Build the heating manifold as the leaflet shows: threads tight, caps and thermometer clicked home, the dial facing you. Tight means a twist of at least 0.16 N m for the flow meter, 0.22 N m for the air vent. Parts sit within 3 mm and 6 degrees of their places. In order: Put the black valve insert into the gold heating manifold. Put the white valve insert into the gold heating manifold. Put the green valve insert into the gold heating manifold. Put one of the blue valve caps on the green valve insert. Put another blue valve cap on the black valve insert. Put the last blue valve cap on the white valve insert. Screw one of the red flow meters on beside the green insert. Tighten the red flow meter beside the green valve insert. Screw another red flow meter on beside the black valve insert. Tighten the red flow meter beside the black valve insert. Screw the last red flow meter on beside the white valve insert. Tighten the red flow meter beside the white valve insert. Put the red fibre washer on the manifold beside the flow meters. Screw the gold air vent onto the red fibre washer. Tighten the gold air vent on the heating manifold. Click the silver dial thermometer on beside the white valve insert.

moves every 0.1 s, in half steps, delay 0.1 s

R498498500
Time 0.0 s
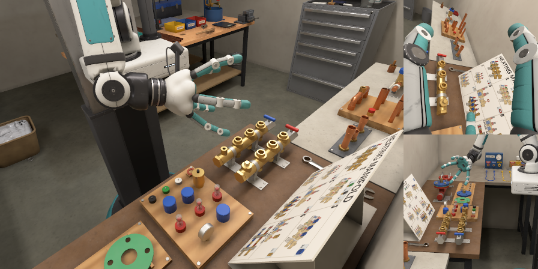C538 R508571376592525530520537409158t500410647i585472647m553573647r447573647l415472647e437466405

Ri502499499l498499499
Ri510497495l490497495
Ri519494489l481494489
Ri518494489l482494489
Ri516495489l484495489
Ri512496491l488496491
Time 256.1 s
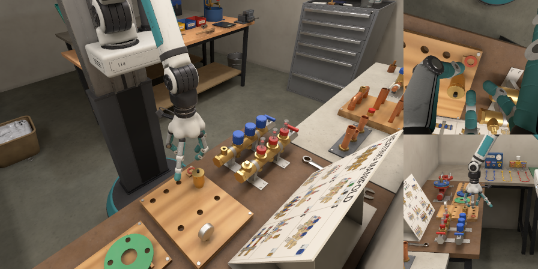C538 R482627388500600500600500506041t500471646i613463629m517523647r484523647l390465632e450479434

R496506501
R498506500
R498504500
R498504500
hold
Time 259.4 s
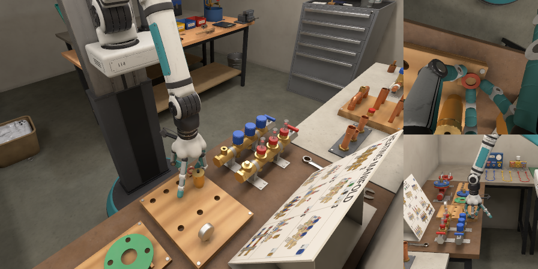C538 R482646388499600500600501506028t500477646i613463629m513518647r487518647l391465632e457491425

Rt500507496i495501504m496494496r504494496l500499500
Rt500510495i494502505m494492495r506492495l504501503
Ri494502505m495493496l506502505
Ri494502505l506502505
Rt500508496i494502505l506502505
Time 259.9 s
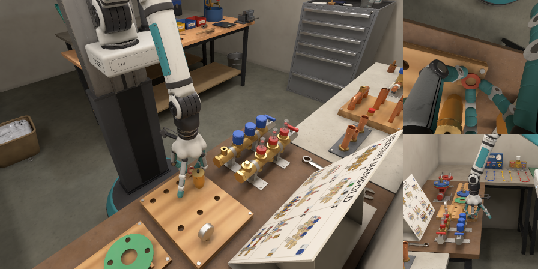C538 R482646388499600500600501506025t500479645i607465634m512517646r488516646l394466635e457491425

Ri494502504
Ri494502504
Ri494502504
R498492500i493502504
R498478500
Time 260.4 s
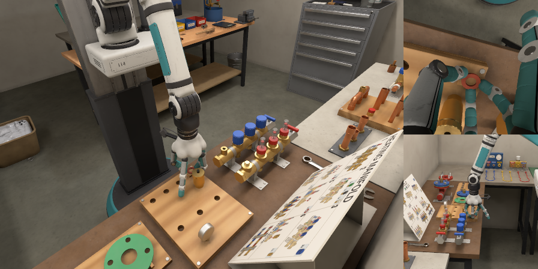C538 R482646388499600500600501506025t500479645i598468640m512517646r488516646l400467640e457491425

R498460500500496500500
R498440500500488500500i496502502
R516432497502480500500
R547434490502472500500
R576444482500468500500i498501501
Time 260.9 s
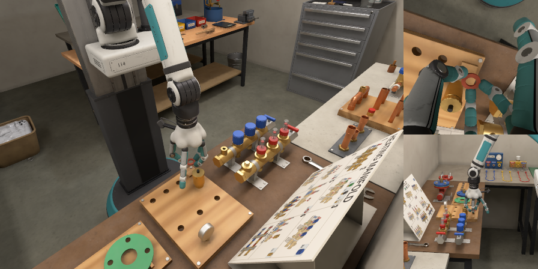C538 R483634388500600500599500514025t500479645i591470644m512517646r488516646l400467640e454483430

R593458477500466500500
R601470475500466500500
R603474475500466500500
R598474478500466498500
R590476480502466498500
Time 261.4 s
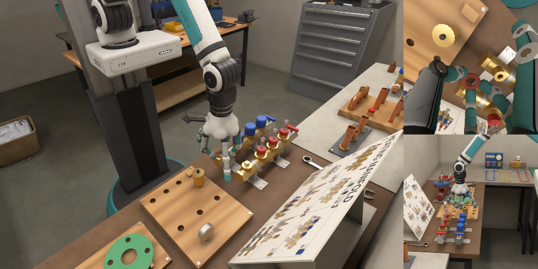C538 R509623382499600500589501545025t500479645i590471645m512517646r488516646l400467640e462486434

R570486484500470498500
R545500489500478498500
R519508494500486498500
R504504497
hold
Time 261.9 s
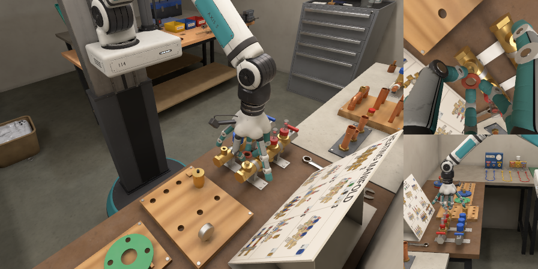C538 R526621378499600500576500565025t500479645i590471645m512517646r488516646l400467640e469494433

hold
hold
R498512500
R498524500
R498526500r506494497
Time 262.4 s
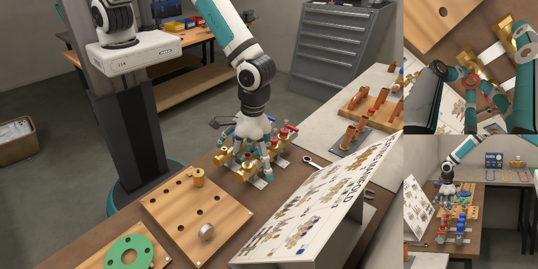C538 R526622378500600500576500565025t500479645i590471645m512517646r488516646l400467640e469494433

R498522500
R498516500
R496512501
R496510501
R496510501
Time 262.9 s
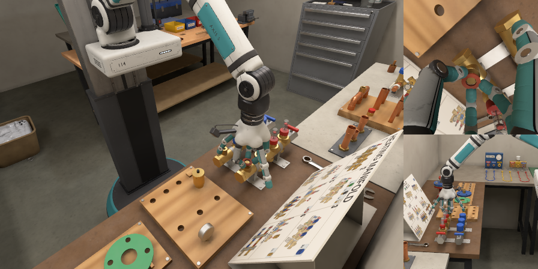C538 R526628378500600500576500565025t500479645i590471645m513517646r489517646l400467640e471498431

hold
R498500500
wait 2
Rt500506497m496495497r504495497
Rt500502499m499498499r501498499
Rt500499500m500501500r500501500
Rm500501500
Rt500499500m500501500r500501500
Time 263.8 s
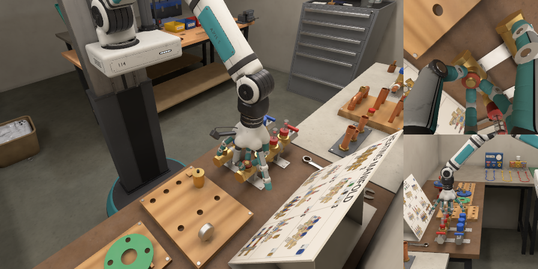C538 R526630378500600500576500565027t500478646i590471645m513518646r488517647l400467640e471499431

Rm501501500r499501500
Rt500497500m502502500r498502500
hold
Ri509497495m501502500r497503500l495498496
Ri513496492m501502500l494498495
Rt500499500i513496492l491497492
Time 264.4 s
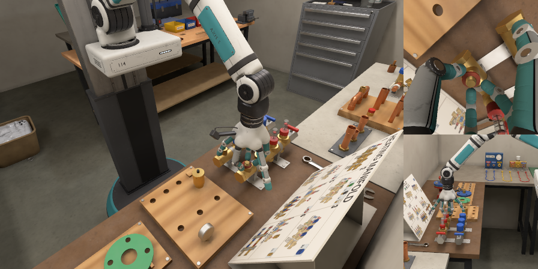C538 R526630378500600500576500565034t500475646i591471644m515520646r486520647l399467639e471499431

Rt500499501i512496491l492498493
Ri510497493l493498494
Ri508497494
Ri505498496
R496496501i502499498
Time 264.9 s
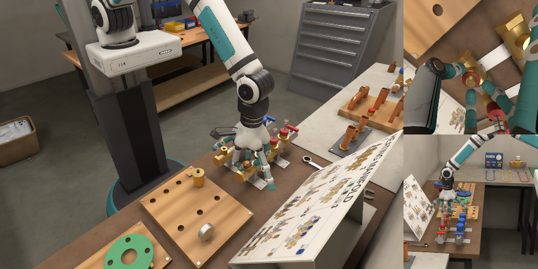C538 R526630378500600500576500565037t500473647i611464631m516521646r485522647l388464630e471499431

R496486501
R498470500
R498448500i501499499
R498434500
R498426500
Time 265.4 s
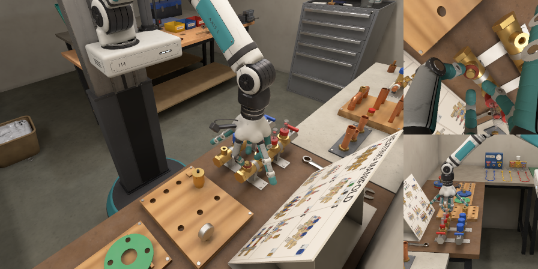C538 R526622378500600500576500565037t500473647i612464630m516521646r485522647l388464630e469495433

R498428500i501500499
R498444500
R496464501
R496482501
hold
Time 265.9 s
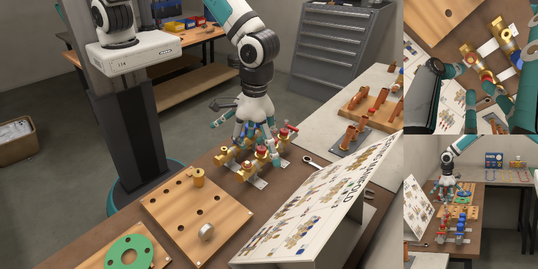C538 R526608378500600500576500565037t500473647i611464631m516521646r485522647l388464630e465487437

hold
Rt500499500m500501501r499501500
Rt500491503i499501501m505508503r494508503l503501503
Rt500471506i490503508m517524506r482524506l512504509
Rt500450503i481506513m529540503r471540503l521507514
Rt500451497i479507512m531542497r470542497l523507514
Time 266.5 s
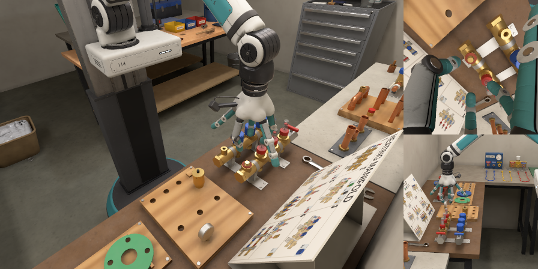C538 R526608378500600500576500565074t500454652i604466637m526536652r474536652l395466636e465487437

R498496500t500467494i486505507m522529494r479529494
Rt500483495m511515495
hold
hold
R496496501495498495500t500506500i498500499m499499499r500500499l503501500
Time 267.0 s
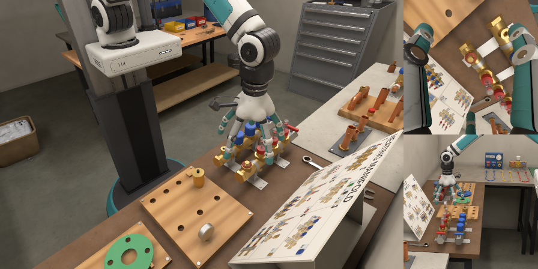C538 R526607378500600500576500565158t500409647i586472647m553572647r448572647l414472647e465487437

R494494501492496491500t500512500i495501500m497496500r502496500l506502500
R490494500489496488500t500512500i492502500m495494500r504494500l508503500
R486498501487494486500t500509500i491503500m495493500r506492500l509503500
R484502501485494487500t500506499i490503499m494492499r506492499l509503499
R482504500485494489500t500505499i490503499m494492499r506492499l510503499
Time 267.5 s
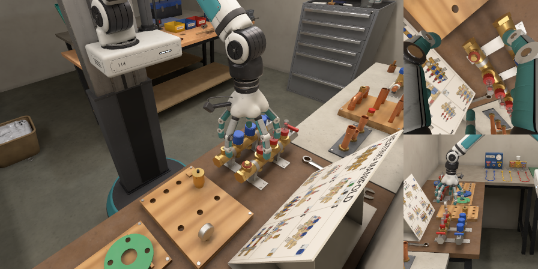C538 R524607378510599491573499568141t500424647i575475647m547565647r453564647l425475647e462482439

R478506501485494489500t500504500i490503500m494492500r506492500l510503500
R475506499485494489500t500505500i490503500m494492500r506492500l510503500
R471508500485494489500t500506500i490504500m494491500r507491500l510503500
R469508500483494489500t500507500i490504500m493490500r507491500l511504500
R467510499484494491500t500507500i489504500m493490500r507491500l511504500
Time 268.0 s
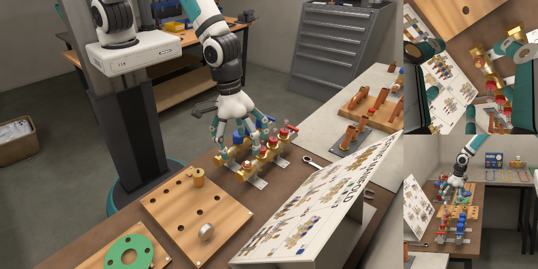C538 R519610378521595478569501573114t500432646i560481647m537552647r463551647l440480646e457477442

R467510499486494493500t500508500i489503500m493491500r507491500l511504500
R467512499491496496500t500508500i489503500m493491500r507490500l511504500
R467510497496496501500t500508500i489504500m493491500r507490500l511504500
R467510497498494502500t500509500i489504500m493490500r507490500l511504500
R467510499496494503500t500510500i488504500m493490500r507490500l511503500
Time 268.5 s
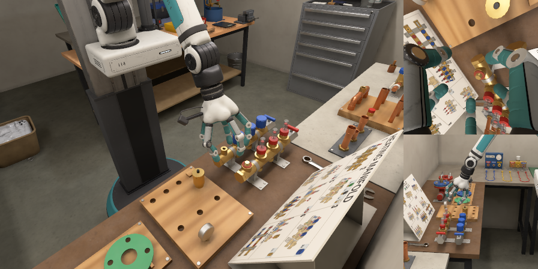C538 R511613377526592471565506576082t500444646i544486647m527538647r473537647l456486647e453474442

R465510499497496505500t500511500i489504500m493490500r507490500l511503500
R467510499497496505500t500511500i495501500m497496500r503496500l505501500
R467510497498494502500t500511500i496501500m497496500r503496500l505502500
R467510497499494504500t500511500r501498500l503501500
R467510497502494508500t500501500i494502499m497495499r503495499l505502499
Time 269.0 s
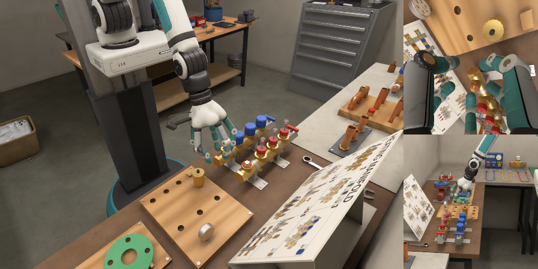C538 R502616376524592470561510579055t500462647i533489647m520528647r480528647l468489647e451474440

R467512499506494511500t500504499i490503497m494492497r506492497l510503497
R469510496511496512500t500502500i500501500m501500500r500501500l499500500
R471508496513496514500t500504499i498501499m499499499r501499499l502500499
R473508497513494514500t500502500i505498501m503504501r497504501l495498501
R475508497515494511500l497499501
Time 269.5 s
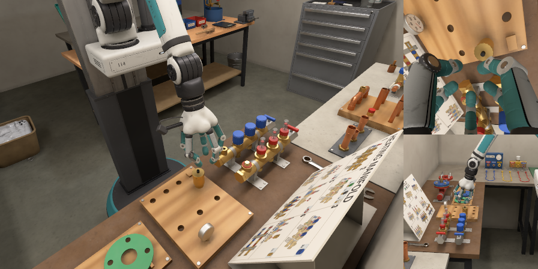C538 R494619375515597479556510583045t500467646i527491646m517524645r483524645l472491645e450476437

R477506497515494511500t500500501i503499501
R481504498515494513500
R485504499515494513500
R489504498515494511500
R492506500514496509500
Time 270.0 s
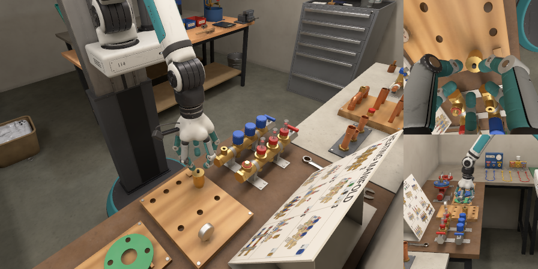C538 R489621375504600493550504587049t500467647i531490646m519526646r481526646l469490646e450479433

R496504499512496508500
hold
R498500500
hold
hold
R498514500
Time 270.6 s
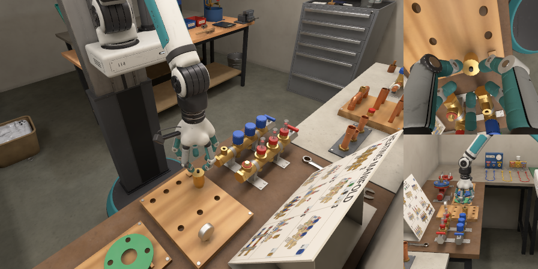C538 R488622375500600500548500588049t500467647i531490646m519526646r481526646l469490646e451482430

R498534502
R498548502
R498550502t500502500i499500500m500500501r500499501l501501500
R498538500t500506500i495501500m498497501r502497501l504502500
R498522500r503496500
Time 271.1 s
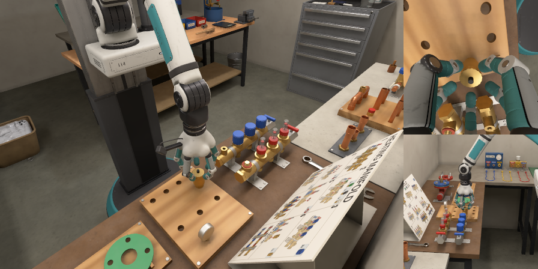C538 R488633375500600500548500588048t500468647i530490647m519526647r481526647l470490646e454488426

R498508500t500506500i495502500m496495500r504495500l505501500
Ri496502500m496495500r503496500l505501500
Rt500504498i495502498m496494497r504495498l506501498
Rt500509496i488504495m493490494r507490494l511504495
Rt500509495i488504494m493490493r507490493l511504494
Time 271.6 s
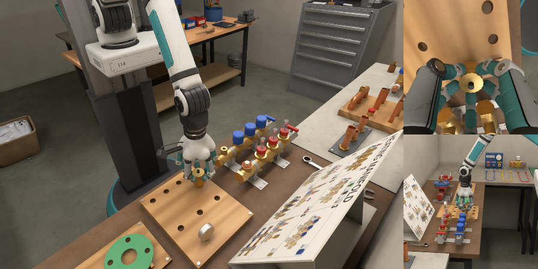C538 R488635375500600500548500588035t500475647i525492646m515521647r485521647l476492646e455490425

R498488500t500508496i490503495m494492495r506491495l510503495
R498476500t500507497i492503496m495493496r505493496l508503496
R498462500502492500500t500508496i490503495m494491495r507491495l510503495
R502452500502484500500t500509495i488504494m493490494r507490494l511504494
R515448501500474500500t500511495i486504493m491488493r509488493l513504493
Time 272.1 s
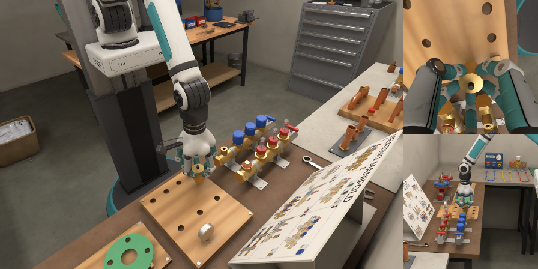C538 R489630375500600501544500590034t500475646i524492646m515520646r485520646l477492645e454487427

R531450504500466500500t500512494i484505492m490486492r510486492l515505492
R548458506500462500500t500514493i482506490m489485490r511484490l517505491
R558464506500462500500
R563470508500462500500m489485491
R567472507500462498500
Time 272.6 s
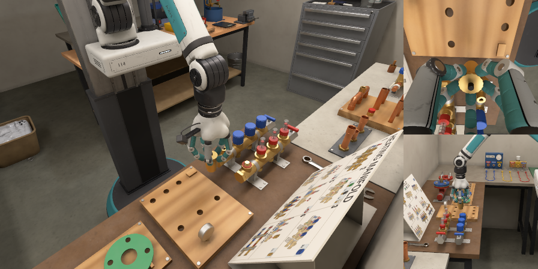C538 R501618376499600500513500599033t500476646i523492645m515520645r486520645l477492645e456483432

R567474507500464498500
R564474505500464500500
R560474506500462500500
R556474505500462498500
R546482505502464498500
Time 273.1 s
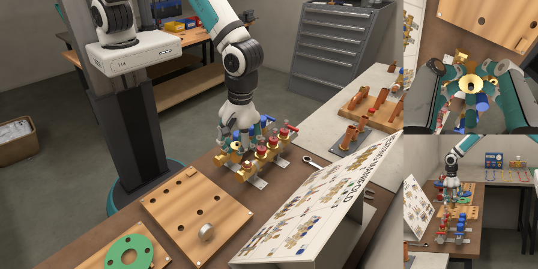C538 R519612378499600500477500597033t500476646i523492645m515520645r485520645l477492645e462486435

R533492503502464500500
R518504500500470500500
R508510500500480498500
R500506502500490498500
hold
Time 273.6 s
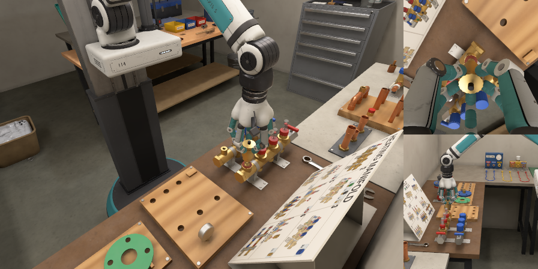C538 R526612378500600501452499588033t500476646i523492645m515520645r485520645l477492645e466489435

R496498501
hold
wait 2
R496506501i482505491r510484491
R496516499
R496520499
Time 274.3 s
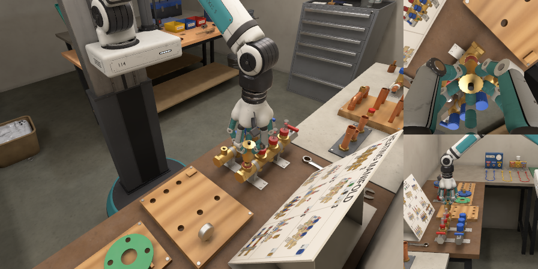C538 R526613378500600500452500588033t500476646i523492645m514520645r485520645l477492645e467489435

R498514500
R498506500
hold
hold
R498500500500522500500t500513494i483504491m490486492r510485491
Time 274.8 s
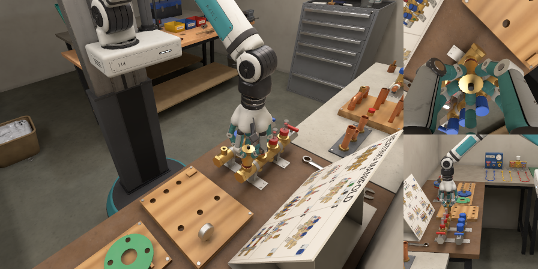C538 R526616378500600500452500588033t500476645i523492645m514520645r485520646l477492645e467491434

R498500500500550500500
R496500501500574500500t500512494m491487492l516504492
R496500501500594500500i484504492m491487493r509485492l515504493
R498500500500602500500t500511495
R498500500500604500500m491488493r508486492
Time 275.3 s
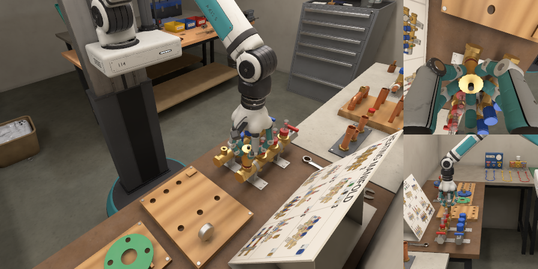C538 R526617378500600500502500600033t500476645i523492645m515520646r486520646l477492645e467491434

R498500500500604500500
R498500500500604500500
R498500500500604500500
R498500500500604500500
R498500500500604500500
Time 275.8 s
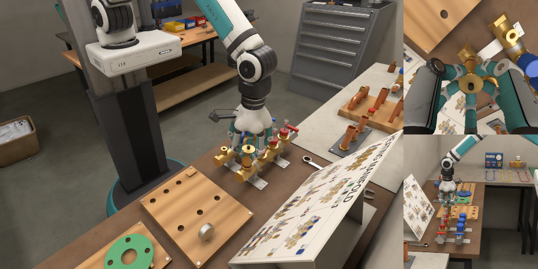C538 R526617378500600500584500554033t500476646i523492645m515520646r486520646l477492645e468491434

R498500500500604498500
R498500500500604498500
R498498500500604500500
R498500498502604500500
R498500498500604498500
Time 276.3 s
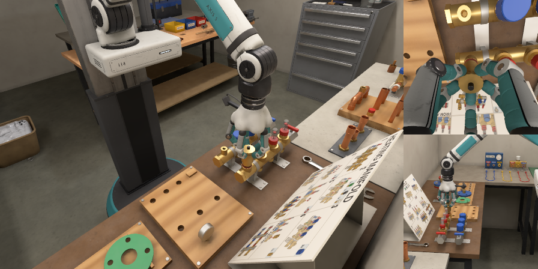C538 R526617378499600500592500460033t500476646i523492645m515520646r485520645l477492645e468491434

R498498500500604498500
R498500500500602500500
R498500498500602500500
R498498498500604500500
R498498498500604498500i485505492m491489493
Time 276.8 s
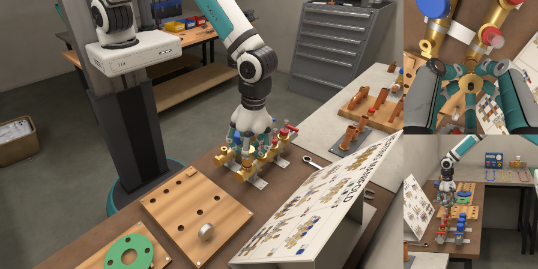C538 R526617378500600500518500402033t500476646i523492645m515520646r485520645l477492645e468492434

R498500500498604498500
R498500500498604500500
R498498498500604500500
R498498498500604500500
R498500498500604500500
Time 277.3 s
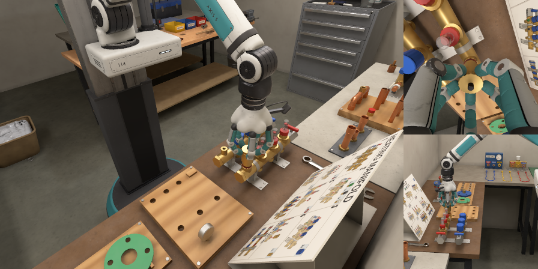C538 R526617378500600500428500430033t500476646i523492645m514520645r485520645l476492645e468492434

R498500500500602500500
R496498501498602500500
R496500501498602500500t500511495i487504493m493490494r507487493l514504493
R498500500500590500500t500505498i494502497m497495498r503494497l506502497
R498500500500568500500t500499500i499500500m499500500r500500501l500500501
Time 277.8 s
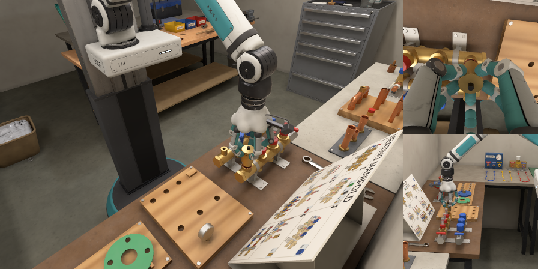C538 R526617378500600500402500520033t500476646i523492645m514520645r485520645l476492645e468491434

R496500499500524500500i500499500m500501500r500501500l499500500
R496500501500478500500t500499500i501500500
R496500501500438500500m501500499r500500499l500500499
R496498501500410500500t500498500i502499500m502501500r499501500l499500500
R498496500500398500500t500497500i503499500m503502500r498502500l497499500
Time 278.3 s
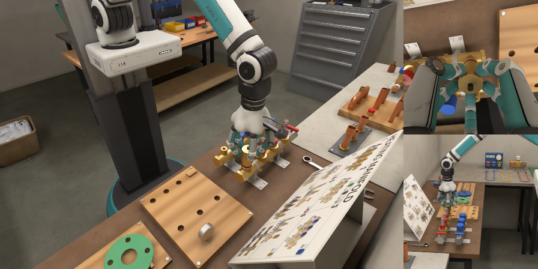C538 R526617378500600500404500526037t500474646i525492646m515522646r484522646l474492646e468492434

R498496500500398500500t500497500i502499500m501502500
R496498501500398498500m501502500
R496498501500396498500t500498500i502499500r499501500
R498498500500396500500i502499501m501501501r499502501l499500501
R498498500500396500500m501501501l499500501
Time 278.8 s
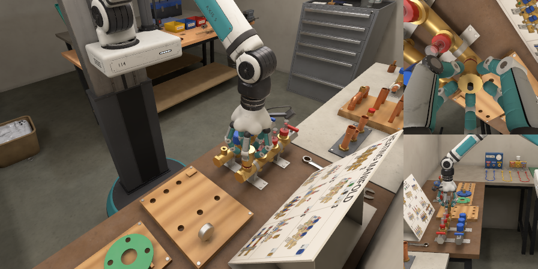C538 R526617378500600500424500435043t500470646i527491646m517524646r482524646l472491646e467491434

R498498500500398500500i502500501
R496498501500398500500l499500500
R496498501500396500500
R498498500500396500500
R498498500500398500500
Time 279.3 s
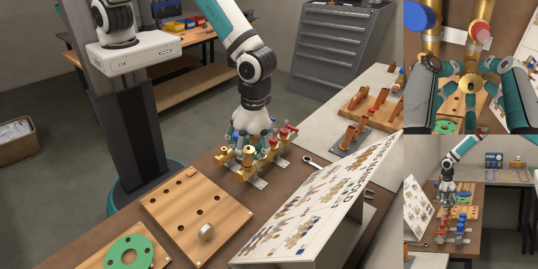C538 R526617378500600500511500401046t500469646i530490647m518525647r481525647l470491647e468491434

R498498500500398500500
R496498501500396500500
R496498501500396500500
R498498500500398500500
R498498500500398500500
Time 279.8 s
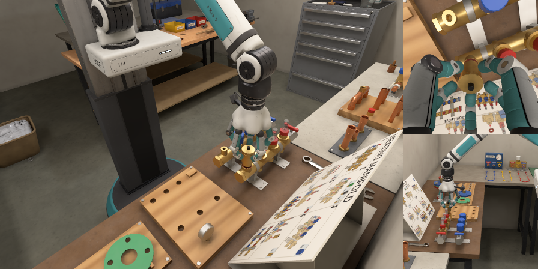C538 R526617378500600500589500454046t500469646i530491647m518525647r481525647l470491647e468491434

R496498501500396500500
R496498501500396500500
R498498500500396500500
R498498500500398500500
R498498500500398500500
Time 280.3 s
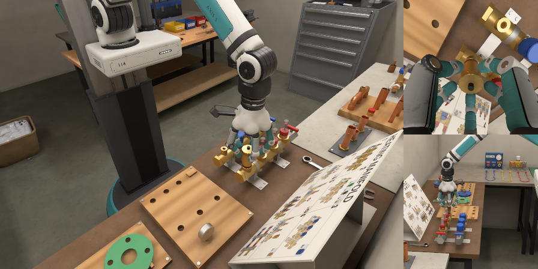C538 R526617378500600500588500548046t500469646i530491647m518525647r481525647l470491647e468491434

R496498501500396500500
R496498501500396500500
R498496500500398500500
R498496500500398500500
R498498500500406498500t500502501i497501500m498497500r502497500l503501500
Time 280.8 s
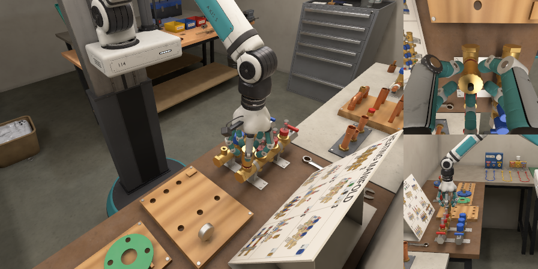C538 R526617378500600500510500600046t500469646i530491647m518525647r481525647l470491647e468491434

R496498499500424498500t500504501i495501500m497496500r504496500l505501500
R496498499500450500500t500505500m497496500r504495500
R496498501500478500500t500501499i499500499m499499499r501499499l501500499
Rt500504498i494502498m496495498r504495497l506502498
R498498500t500508497i489504495m493490495r507490494l511504495
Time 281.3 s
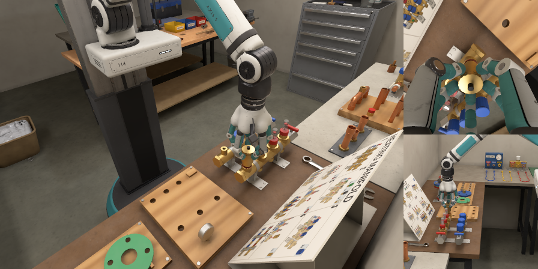C538 R526617378500600500452500588037t500473647i526491647m516522647r484522647l474491646e468491434

Rt500509496i488504494m492489494r508489494l512504494
R498496500500510500500i489504495l511504495
R498496500500532500500t500507497
R498496500500558500500
R498496500500582500500
